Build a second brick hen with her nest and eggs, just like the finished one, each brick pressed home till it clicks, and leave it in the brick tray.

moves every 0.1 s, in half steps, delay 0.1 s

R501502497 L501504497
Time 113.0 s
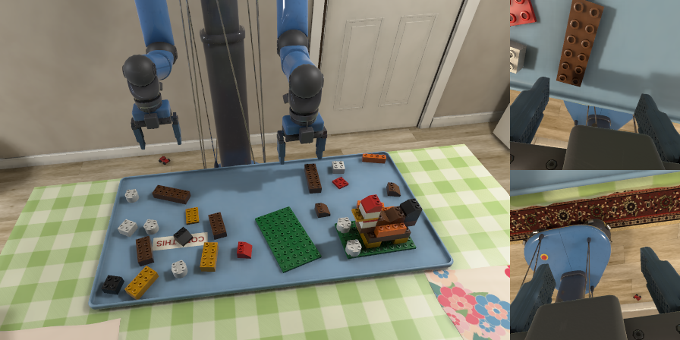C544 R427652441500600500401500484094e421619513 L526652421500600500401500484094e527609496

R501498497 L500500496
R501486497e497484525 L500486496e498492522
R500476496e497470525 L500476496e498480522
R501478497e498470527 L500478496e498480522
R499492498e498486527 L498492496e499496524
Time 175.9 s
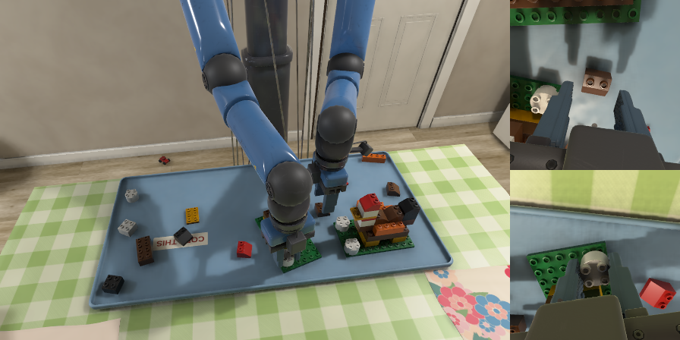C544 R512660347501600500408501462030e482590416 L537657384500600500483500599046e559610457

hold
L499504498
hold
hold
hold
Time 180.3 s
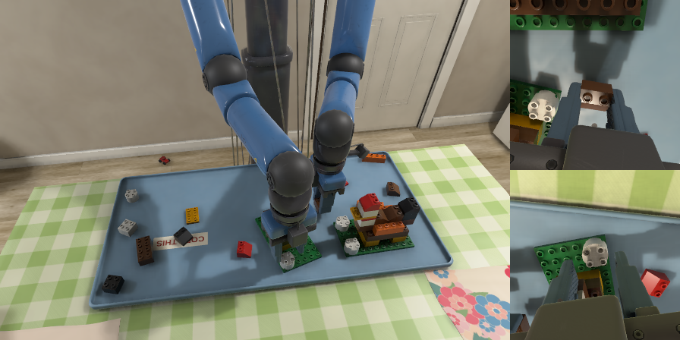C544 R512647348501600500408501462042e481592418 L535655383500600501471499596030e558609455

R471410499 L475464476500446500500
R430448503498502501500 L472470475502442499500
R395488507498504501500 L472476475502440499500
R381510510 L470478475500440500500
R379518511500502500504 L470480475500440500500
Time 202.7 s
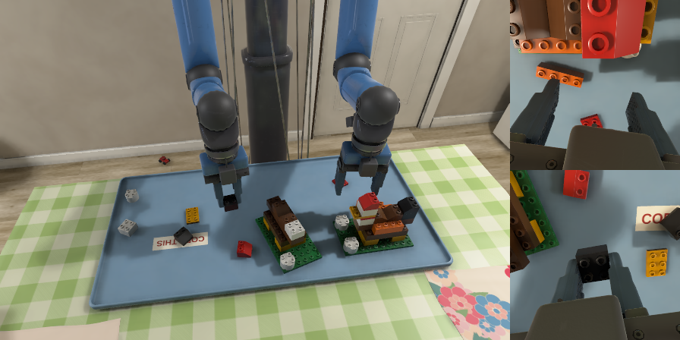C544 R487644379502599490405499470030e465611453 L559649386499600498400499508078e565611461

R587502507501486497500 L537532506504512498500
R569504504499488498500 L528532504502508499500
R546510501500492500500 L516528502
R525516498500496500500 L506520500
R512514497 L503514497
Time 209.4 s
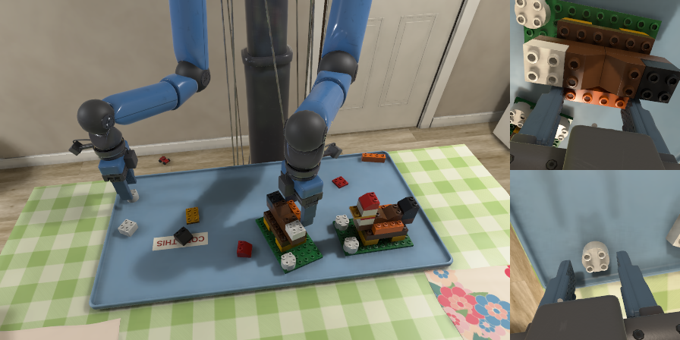C544 R412658400500600500508500400046e454613464 L520650372500600500460500592062e550602442

R501516497 L498510494
R501518497 L498512494
R498520496 L498512494
R499518498 L498512496
R499516498 L497516499
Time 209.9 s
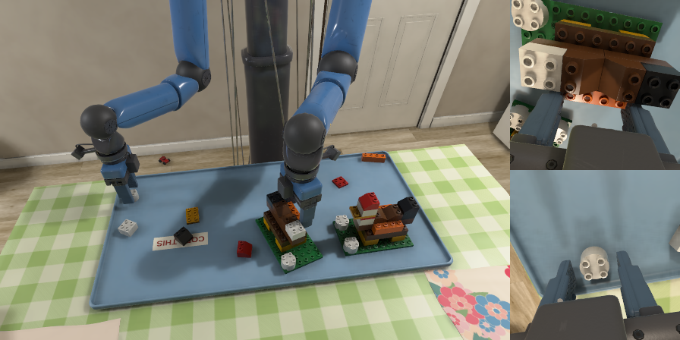C544 R412662400500600500508500400046e454613464 L520652372500600500460500592062e550602442

R500514496 L499524498
R500510496 L500532496
hold
L500528496
L500520496
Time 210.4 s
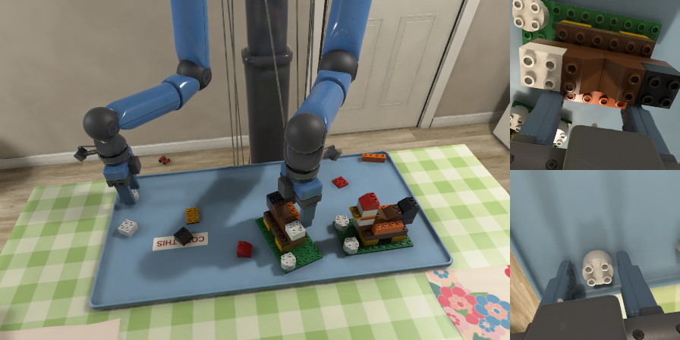C544 R413663401500600499508499400046e454613465 L520652372499600499460500592062e550602442

L501512497
L499510498
hold
hold
hold
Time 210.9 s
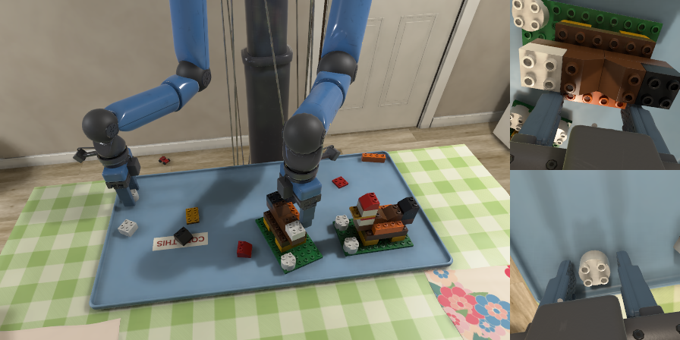C544 R412663400500600500508500400046e454613464 L520652372500600500460500592062e550602442

hold
R498506496 L500504496
L500500496
L498500494
L495504493
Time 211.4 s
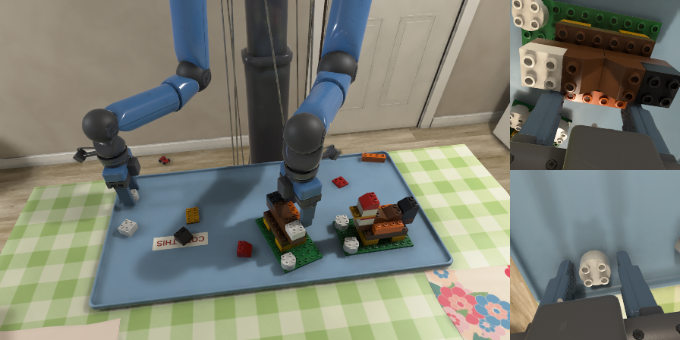C544 R412663400500600500508500400046e454613465 L520651372500600500460500592062e550602442

L496508495
L498512494
L498514496
L499516498
L499526498
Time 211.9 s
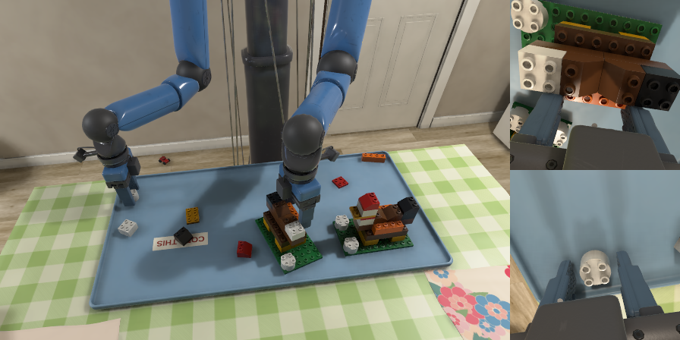C544 R412663400500600500508500400046e454613465 L519652372500600500460500592062e550602442

L501532497
L501530497
L501528497
L501518497
L501508497
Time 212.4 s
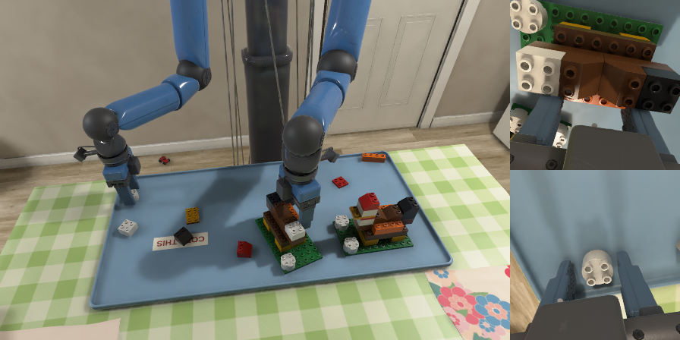C544 R412663401500600499508499400046e454613465 L519653372500600499460501592062e550602442

L501506497
hold
hold
R501504497500500500460 L499506498502500499510
R500504496500500500460 L499506498502500499509
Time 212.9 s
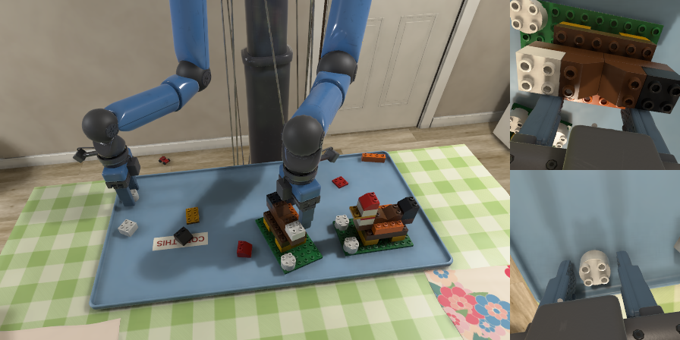C544 R412663400500600499508499400046e454613465 L519653372500600499460501592062e550602442

R500504496500500500460
hold
R499504498500500500465
hold
R501502497 L500502496
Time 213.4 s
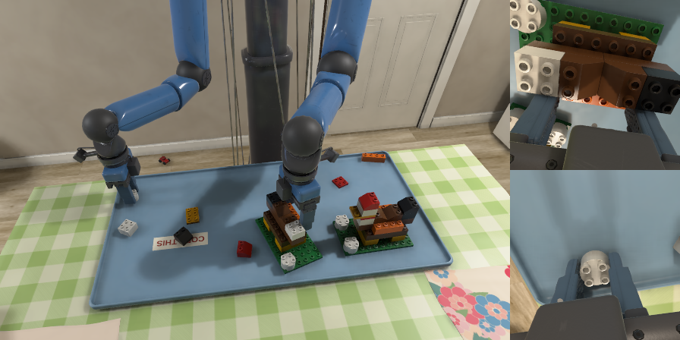C544 R412663400500600499508499400030e454613465 L519653372500600500460500592071e550602442

R505488496500502500500 L500496496
R514472492500506500500 L500488496
R537464480500512500500 L501478497501504502500
R563462470498518501500 L505474502501510502500
R586464462496526500500 L515480511500518500500
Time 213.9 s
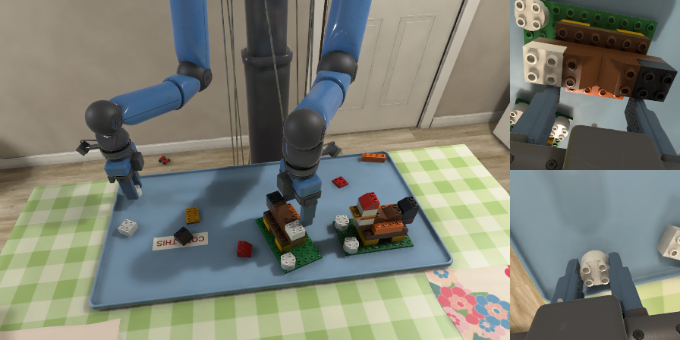C544 R421655397499600498499498400030e455613465 L520647373500600500464500593071e550602442

R597470458496530500500 L524490521498528501500
R601474456497532497500 L529498527497536503500
R602478454497532497500 L532500530497540503500
R604482453497532497500 L532502530496540502500
R604486453496532495500 L532506530498540501500
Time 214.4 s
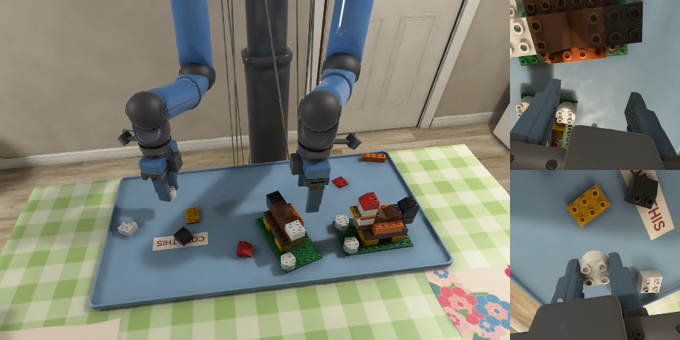C544 R449647385498600495469495405030e458613461 L528645381497600497497503600071e555607452

R602488454498532494500 L532508530500540500500
R604488453500532494500 L532508530498540501500
R604488453500532494500 L532508530498540501500
R606490452500532496500 L533510532499540498475
R606492452502532495500 L533512532499540498500
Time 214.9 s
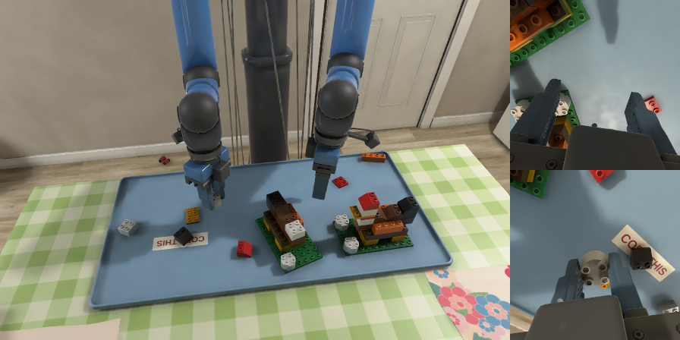C544 R478642374500600494442495419030e464610448 L537646391496600497535504593071e560611462

R604492453502532495500 L532512530500540500500
R605494450503532497500 L532514530500540500500
R605494450503532497500 L532516530500540500500
R606494452503532497500 L531516528502538499500
R608496451504534498500 L531518528502536499500
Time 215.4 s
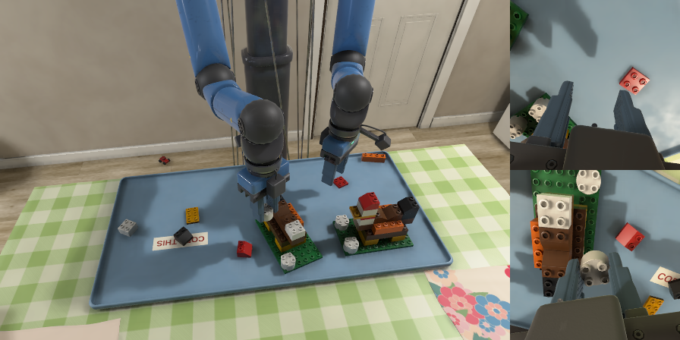C544 R507639362502600497419499441030e476602431 L546649400495600499568504573046e564613473

R606500452504532500500 L528520525504534498500
R599510452505530502500 L524520521506530500500
R564546467504520500500 L519520516506524500500
R527582482502508499500 L515522515506520500500
R504590490 L511522511506516500500
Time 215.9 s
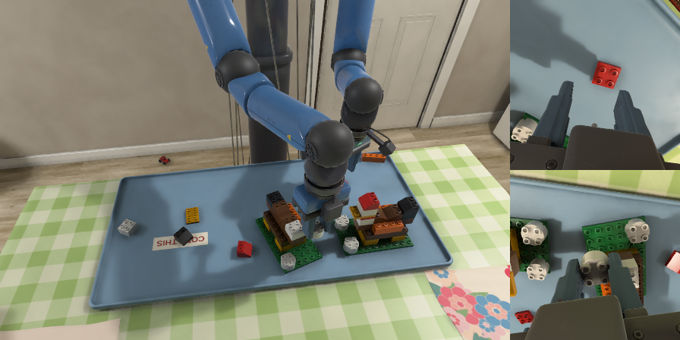C544 R528648354500600501408500460030e489590419 L552653407495600505585501553046e565613478

R499576492 L507522506504512500500
R501558491 L503520503
R502540490 L503516501502502499500
R502524490
L500506496
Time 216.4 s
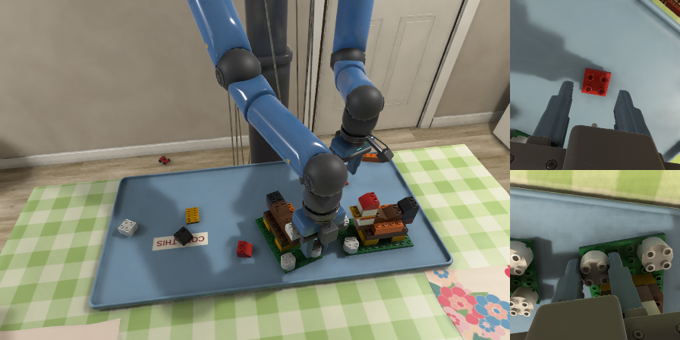C544 R528660353500600500408500460030e489588417 L554657408496600508588500548046e565613478

hold
hold
L499504498
hold
hold
L502504499
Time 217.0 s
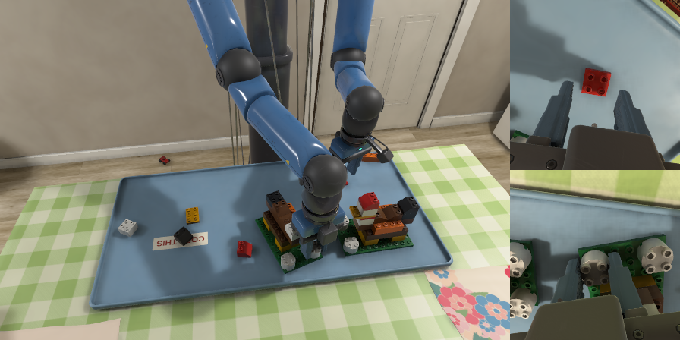C544 R527660353500600500408500460030e489588417 L553657408496600508588500548046e565613478

hold
hold
hold
R504508494500494500500 L500508496
R504508494500490500500 L502512495500502500500
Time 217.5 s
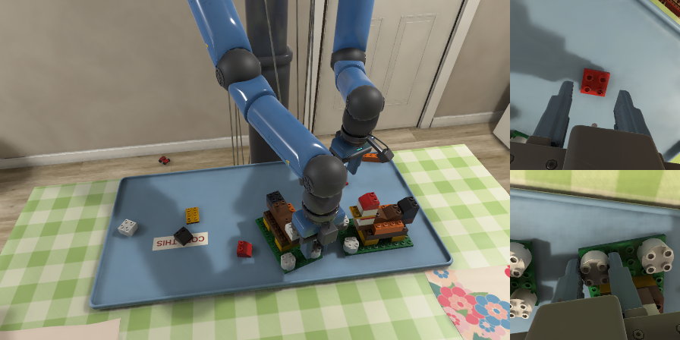C544 R527660354500600500409500458030e489589418 L554657409496600508588500548046e566613478

R504510494 L502516495
R503512492 L500520496
R504514490 L499522498
R504514490 L499524498
R502518490 L500524496
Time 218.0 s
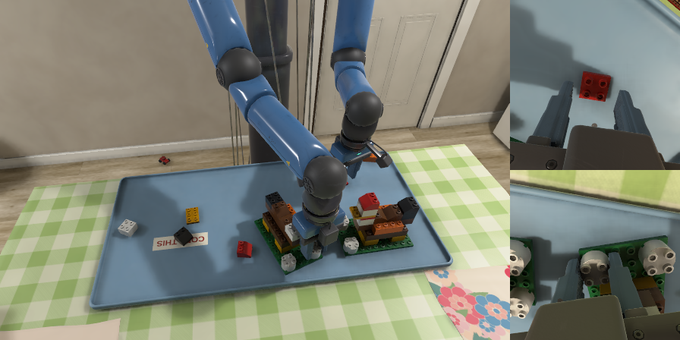C544 R528661353500600500410500456030e490588417 L554662409496600507588500547046e566613479

R501522491 L500522496
R503530492 L500518496
R505536491 L500512496
L500510494
L501508491
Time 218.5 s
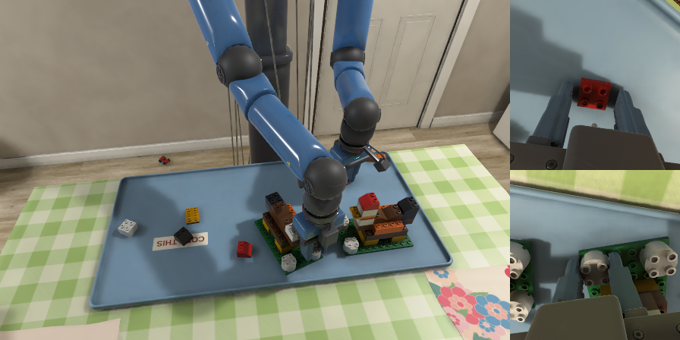C544 R528662353500600500410500456030e490587416 L554665409496600507588500547046e566613479

R503522492
R501514493
R501510493
hold
hold
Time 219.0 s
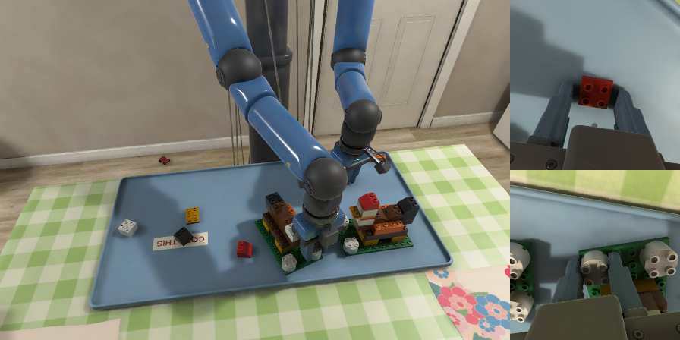C544 R528662353500600500410500456030e490588417 L554665408496600508588500547046e566613479

hold
R501512493500500500513 L499504498502500499460
R503512492 L501506497502500499460
L500506496500500500460
R503510492
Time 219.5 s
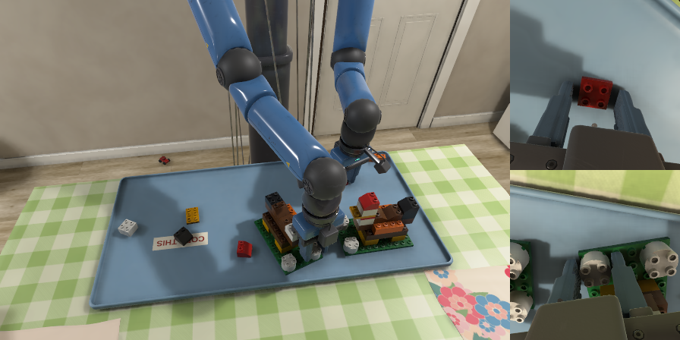C544 R528662353500600500410500456043e490588417 L554665408496600508588500547034e566613479

L499504498500500500466
hold
R503504492 L501502497
R503490492 L500494496
R504474494 L498484494498500501500
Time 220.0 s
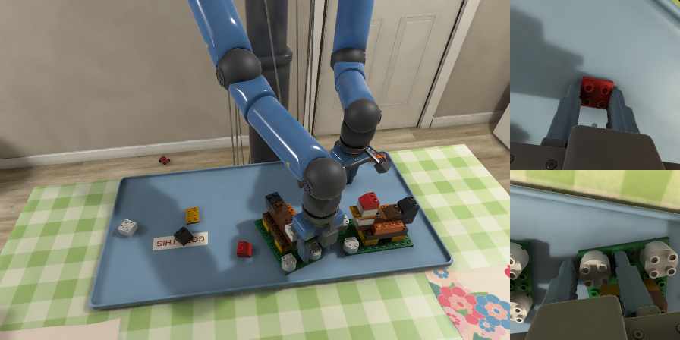C544 R528661353500600500410500456043e489589418 L554664408496600508588500547031e566613479

R502450495 L494474490496500502500
R500426496 L489464483494500500500
R498406494 L481456469492500501500
R488402496503498501500 L470456454490502502500
R450434504499490498500 L460460441493502503500
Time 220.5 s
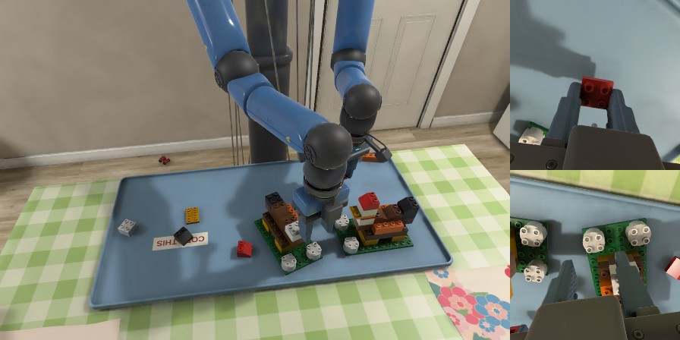C544 R526638354500600500410500455043e488590419 L550653402495600501589504546031e565613475

R411474511497484497500 L455466432496502502500
R389502515497484497500 L451472429498502501500
R386514517497484497504 L449476428
R388524518497482497500 L451480427499502503500
R392528516497482499500 L452484427
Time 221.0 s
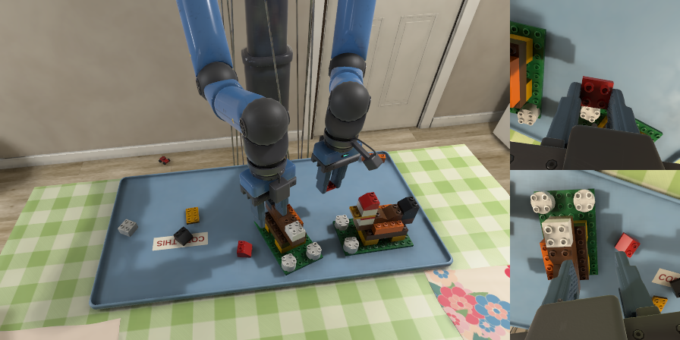C544 R497636359504600496419501442045e472602430 L536644383494600499589506545031e559609454

R394530516497482499500 L452488427500502500500
R394534516497482499500 L452490427504502498500
R395540513498484501500 L454492430504502500500
R398544514500484500500 L456496436506502500500
R410544513499486498500 L464498445506502498500
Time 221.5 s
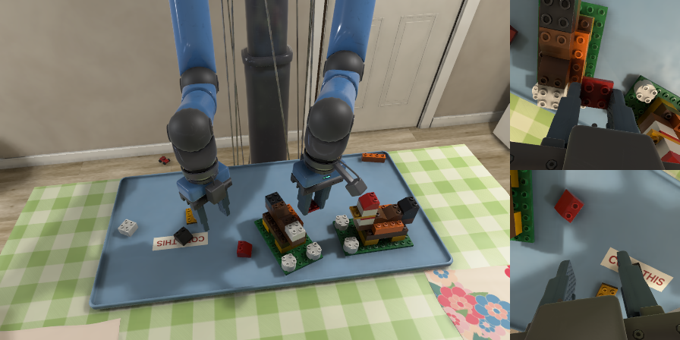C544 R468645364507600495429501429047e460608441 L524640365494600503590504543031e551598434

R424544510497488499500 L469500452506502498500
R440544507498492501500 L475504461506502498500
R458542504498494501500 L482508466504500498500
R475538502 L491514478504500498500
R488528498 L495516487
